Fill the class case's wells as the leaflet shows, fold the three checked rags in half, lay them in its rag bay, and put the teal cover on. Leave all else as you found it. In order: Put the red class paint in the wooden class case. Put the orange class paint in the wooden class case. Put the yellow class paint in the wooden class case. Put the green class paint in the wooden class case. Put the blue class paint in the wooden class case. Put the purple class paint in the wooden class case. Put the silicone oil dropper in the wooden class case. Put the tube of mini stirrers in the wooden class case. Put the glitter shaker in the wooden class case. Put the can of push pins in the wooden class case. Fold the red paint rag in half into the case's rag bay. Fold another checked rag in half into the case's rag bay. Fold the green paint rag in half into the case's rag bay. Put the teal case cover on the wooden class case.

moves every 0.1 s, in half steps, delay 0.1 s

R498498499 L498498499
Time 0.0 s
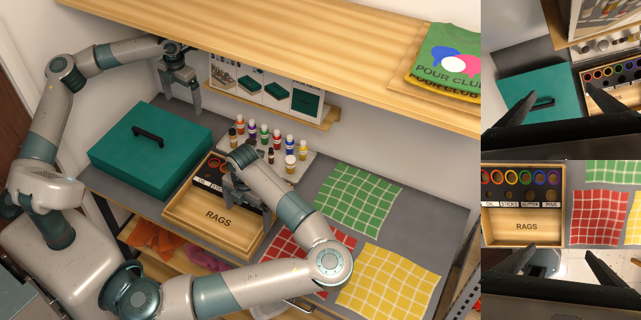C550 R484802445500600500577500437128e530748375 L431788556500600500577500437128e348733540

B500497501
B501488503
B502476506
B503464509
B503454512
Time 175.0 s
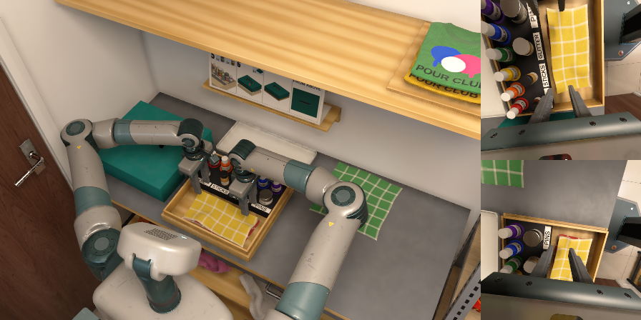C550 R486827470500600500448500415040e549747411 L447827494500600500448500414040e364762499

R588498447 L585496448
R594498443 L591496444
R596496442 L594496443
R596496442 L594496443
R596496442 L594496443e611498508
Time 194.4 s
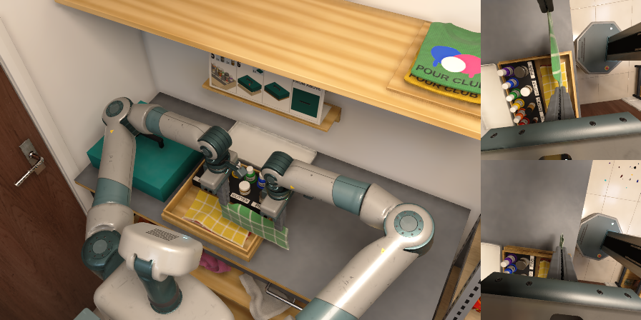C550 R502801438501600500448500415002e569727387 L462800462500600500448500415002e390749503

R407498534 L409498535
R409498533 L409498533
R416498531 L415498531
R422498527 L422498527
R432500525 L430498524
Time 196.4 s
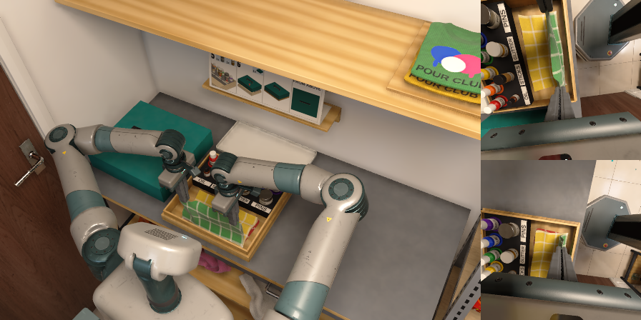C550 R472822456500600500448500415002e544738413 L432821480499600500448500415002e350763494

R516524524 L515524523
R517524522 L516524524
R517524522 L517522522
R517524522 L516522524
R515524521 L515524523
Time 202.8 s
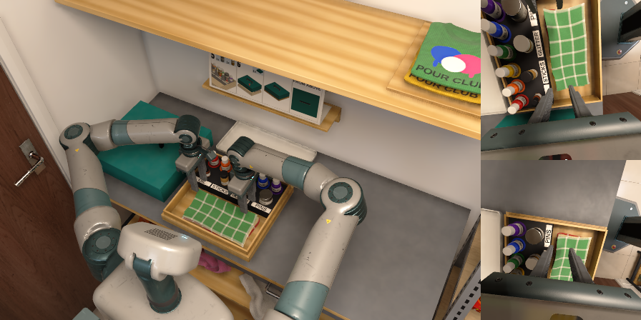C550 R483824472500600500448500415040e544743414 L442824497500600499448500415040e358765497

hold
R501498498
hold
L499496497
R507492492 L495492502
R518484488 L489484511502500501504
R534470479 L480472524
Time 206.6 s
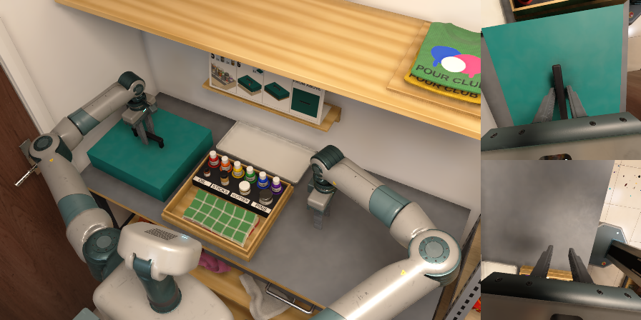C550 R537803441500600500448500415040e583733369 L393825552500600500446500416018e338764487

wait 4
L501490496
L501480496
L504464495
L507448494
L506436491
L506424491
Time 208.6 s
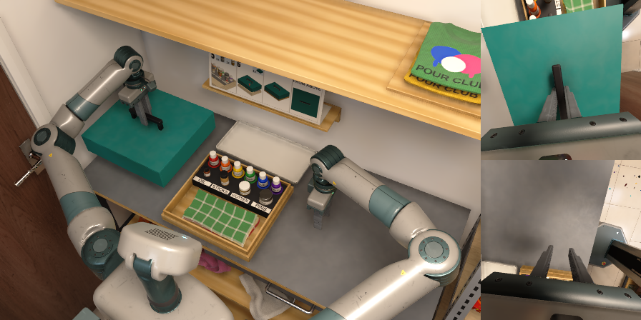C550 R537803441500600500448500415040e583733369 L401795545500600501447500415018e342757490

L561492445
L564492442500500500500
L565492440
L567494440e528496516
L567494440e531492514
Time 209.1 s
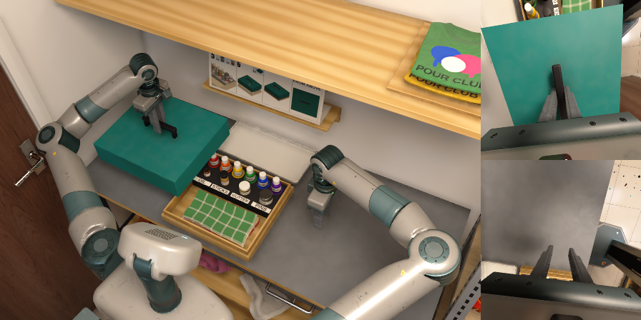C550 R537803441500600500448500415040e583733369 L414795533500600501447501415018e346757492

Re497496503 L567494440
L565494440
L567490440
L565494440500500500500
L567494440
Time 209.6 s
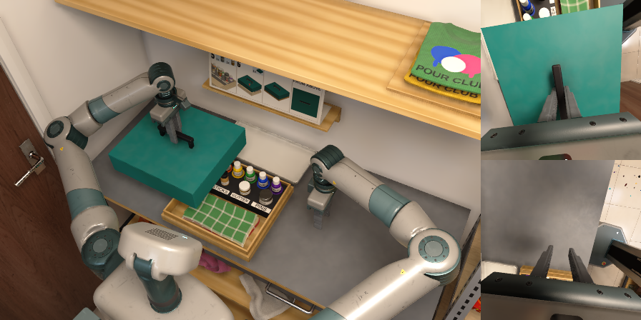C550 R537803441500600500448500415040e583732369 L429795521500600501447501415018e354755495

L567494440e549482517
L567494440e547480517
L565492440498500499500e554482517
L565492440e555488518
L566494442e560490517
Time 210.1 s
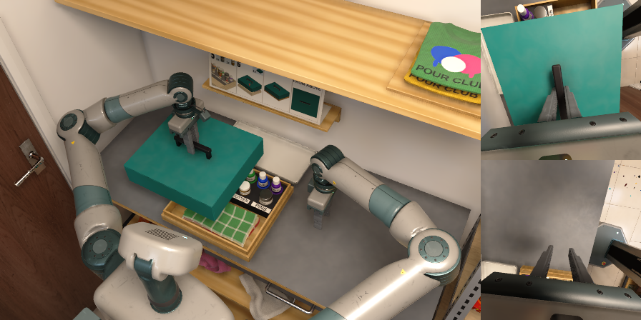C550 R537803441500600500448500415040e583732369 L444795508500600500448500415018e364752499

L566494442
L563494443
L558494446
L552494452500500500500
L545496458
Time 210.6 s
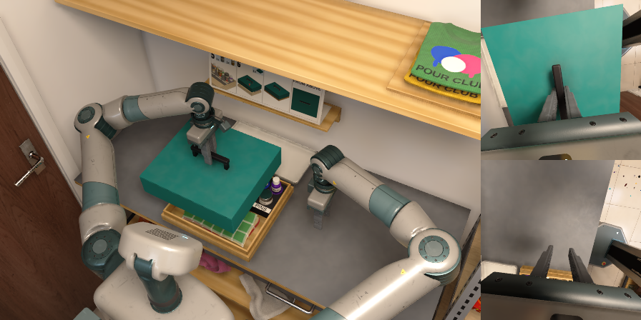C550 R537803441500600500448500415040e582732369 L458795496500600500448500415018e377750502

L538506464
L532516469
L519526480
L509532488
L502536494
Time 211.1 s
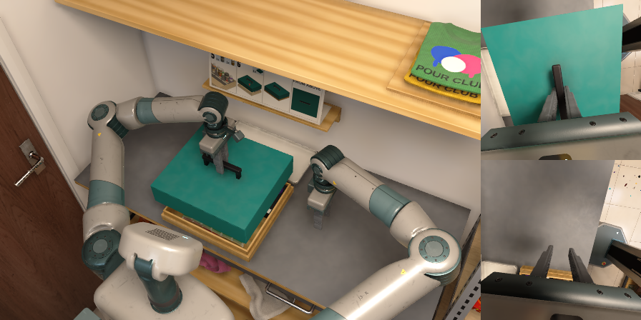C550 R537803441500600500448500415040e582732369 L465799490500600500448500415018e384752503

L500538496
L499534497e497514501
L499530497
L501522496
L500514496
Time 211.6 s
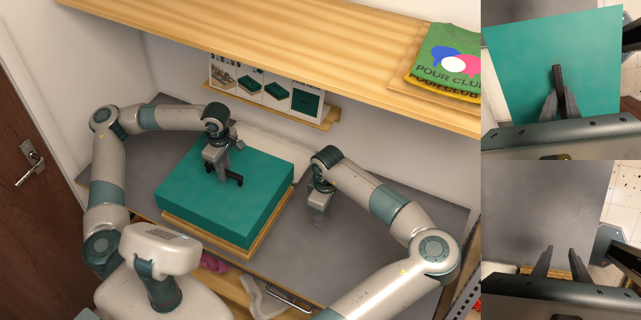C550 R537803441500600500448500415040e582732369 L465808490500600500448500415018e383755503

L501504498
hold
hold
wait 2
L500498496
L500504496
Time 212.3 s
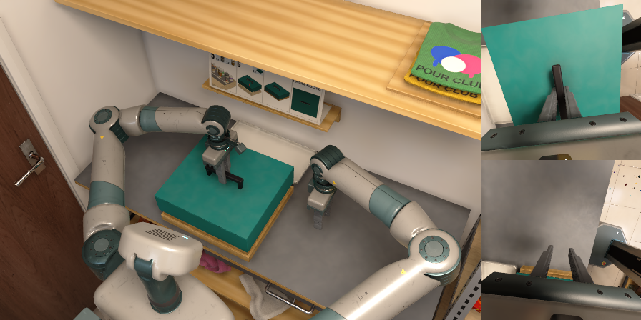C550 R537803441500600500448500415040e582732369 L465810490500600500448500415018e383756503

L500508496
L499508497
L501508498
L501508498
L501508498
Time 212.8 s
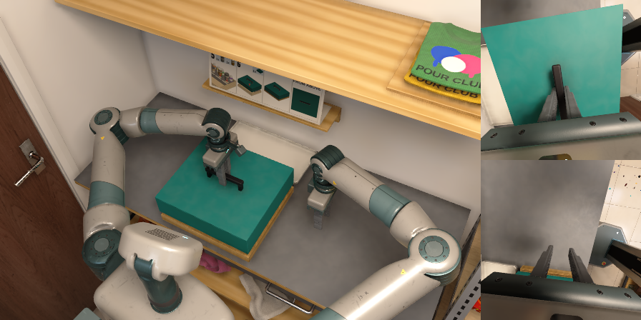C550 R537803441500600500448500415040e582732369 L465813490500600500448500415018e383758503

L499508497
L499508497
L500508496
L500508496
L500508496
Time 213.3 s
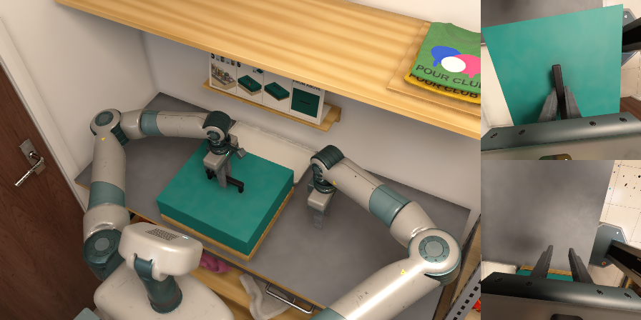C550 R537803441500600500448500415040e582732369 L465816490500600500448500415018e382759503

L499508497
L499508497
L499512497
hold
L501496498
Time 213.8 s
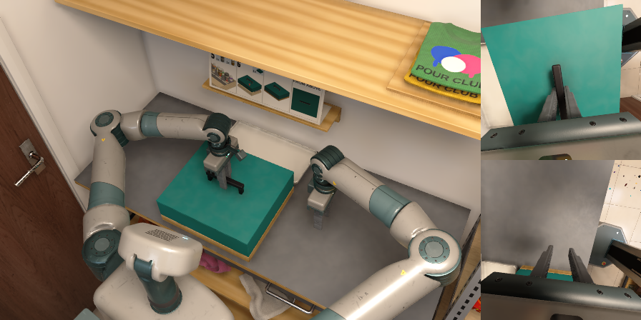C550 R537803441500600500448500415040e582732369 L465817490500600500448500415018e382760503

hold
hold
hold
hold
hold
hold
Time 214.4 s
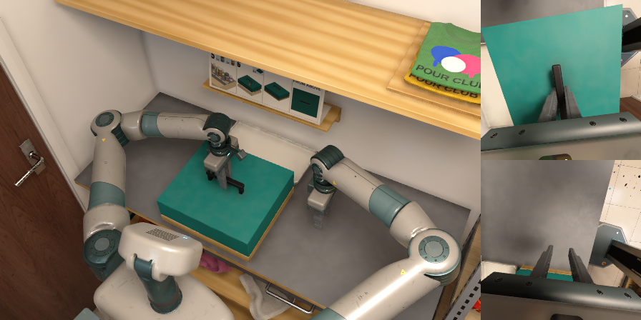C550 R537803441500600500448500415040e582732369 L465817490500600500448500415018e382760503

L500502496
L500508496
L500512496
L500516496
L500518496
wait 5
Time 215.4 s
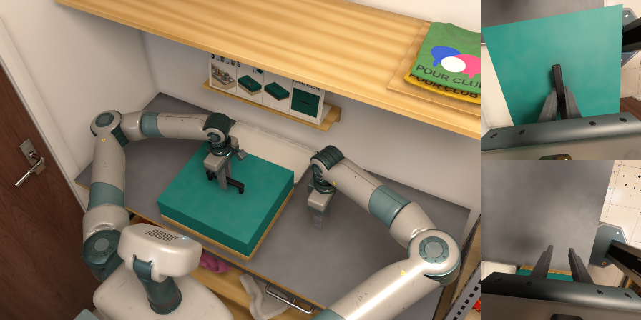C550 R537803441500600500448500415040e582732369 L466817490500600500448500415018e382760504

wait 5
L500520496500500500540
L500518496500500500540
L499510497500500500531
hold
hold
hold
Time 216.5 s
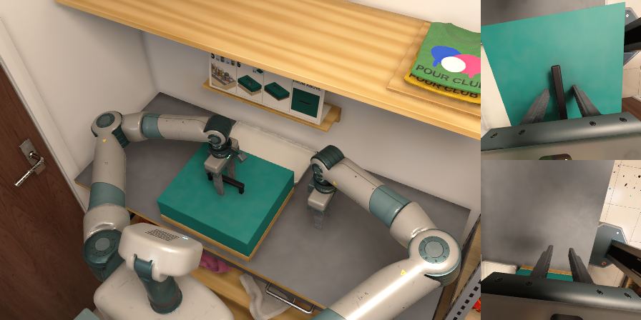C550 R537803441500600500448500415040e582732369 L466819490500600500448500415060e382761503

hold
L499490497
L499478497500500500506
L499458497
L499442497500500500506
L496430494
L490426487500500500509
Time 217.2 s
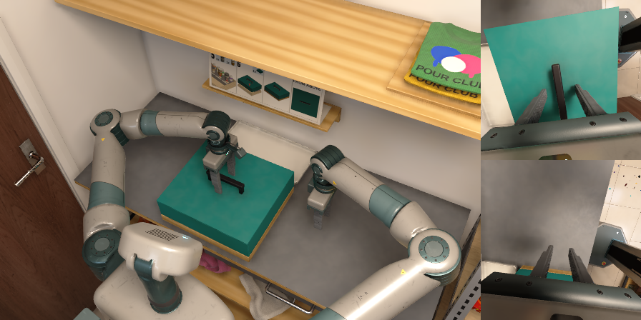C550 R537803441500600500448500415040e582732369 L465812490500600500448500415072e382757503

L480428481
L471434476502500501506
L470444473
L472454474
L480466481
